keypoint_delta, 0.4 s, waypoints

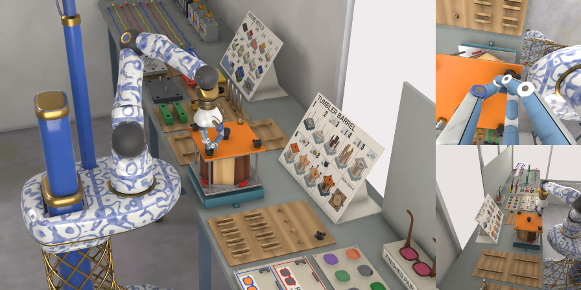R -28 1124 1794, 1 100 0, -100 1 8, 12, tips 0 -3 140, 5 -21 140, 17 -1 136. Base. Camera 1349, 0 53 85, 100 0 0

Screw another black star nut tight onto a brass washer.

R503505496497500483498499514t500499502i484515495m494495501 B500500500
